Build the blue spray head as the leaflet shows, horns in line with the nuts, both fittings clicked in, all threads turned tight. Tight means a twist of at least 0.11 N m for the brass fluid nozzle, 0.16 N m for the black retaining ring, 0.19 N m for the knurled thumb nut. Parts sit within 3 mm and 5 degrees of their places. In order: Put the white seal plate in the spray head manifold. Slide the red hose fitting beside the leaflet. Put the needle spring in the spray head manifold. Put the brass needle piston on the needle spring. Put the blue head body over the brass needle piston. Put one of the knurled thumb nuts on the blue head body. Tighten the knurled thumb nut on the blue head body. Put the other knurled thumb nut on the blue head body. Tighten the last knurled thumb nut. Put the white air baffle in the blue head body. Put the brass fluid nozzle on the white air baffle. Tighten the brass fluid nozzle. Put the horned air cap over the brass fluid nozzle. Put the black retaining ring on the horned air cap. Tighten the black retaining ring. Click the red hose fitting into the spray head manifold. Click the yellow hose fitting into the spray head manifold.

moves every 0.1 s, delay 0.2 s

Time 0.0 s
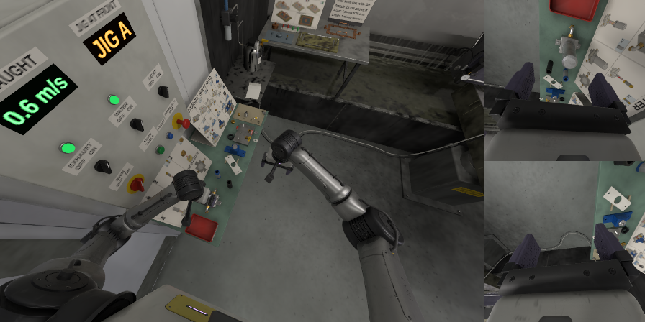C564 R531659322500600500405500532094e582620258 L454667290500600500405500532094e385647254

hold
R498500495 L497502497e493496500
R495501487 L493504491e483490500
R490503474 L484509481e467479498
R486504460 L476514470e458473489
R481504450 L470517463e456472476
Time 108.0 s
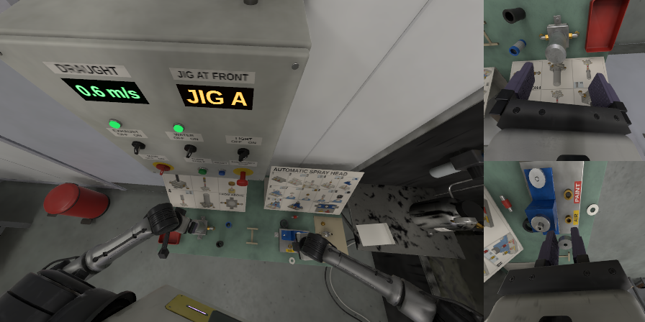C564 R568704251500600500517500401024e626617208 L444673270500600500405500531094e375633225

R485505521500444500500
R487512518500449500500
R489519515500457500500
R492523510500471500500
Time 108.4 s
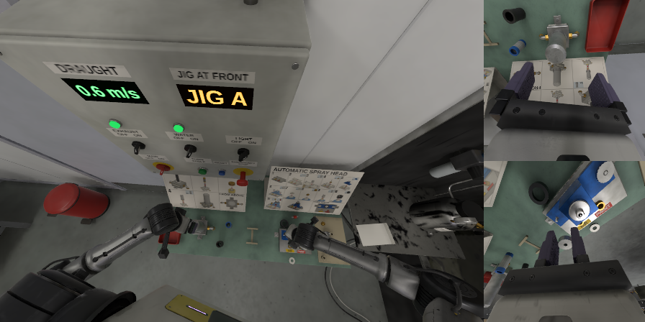C564 R561706259500600500583500444024e622616224 L444673270500600500405500531094e375633225

R496524506500484500500
R499518502500493500500
R500510500
R500504500
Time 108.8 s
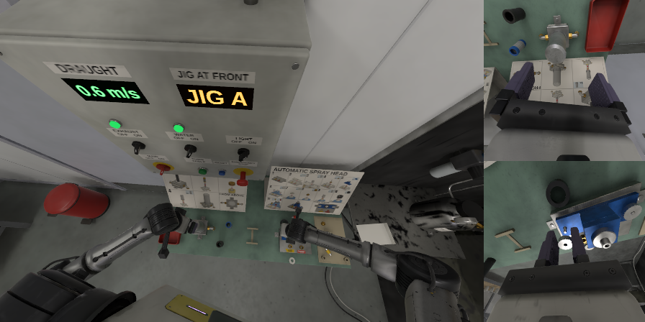C564 R559715263500600500598500478024e616618233 L444673269500600500405500531094e375633225

hold
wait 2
R500501500
R500503500
R499505501
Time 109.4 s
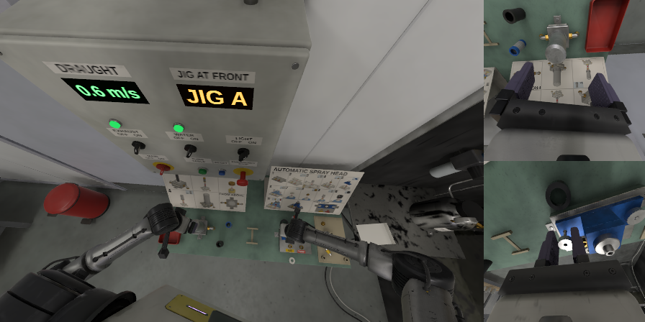C564 R559717263500600500598500479024e614619233 L444673269500600500405500531094e375633225

R499505501
R500505500
R501506500
R500507500
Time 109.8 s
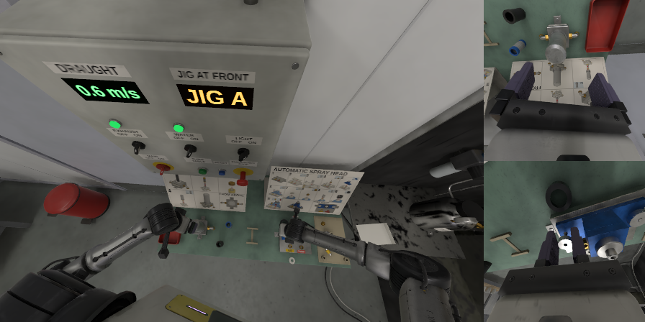C564 R558719263500600500598500479024e613620234 L444673269500600500405500531094e375633225

R500506500
R500504500
hold
hold
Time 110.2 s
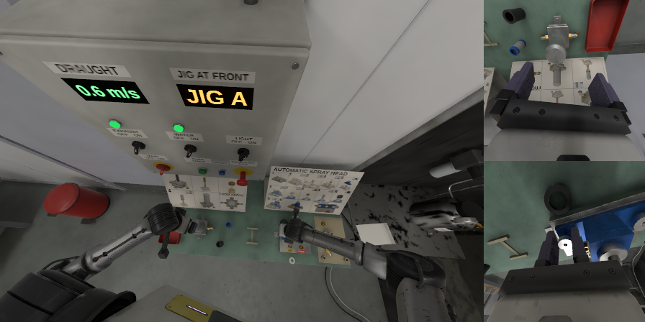C564 R558721263500600500598500479024e612621233 L444673270500600500405500531094e375633225

hold
R500500500
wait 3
R500500500500500500510
R500500500500500500505
hold
hold
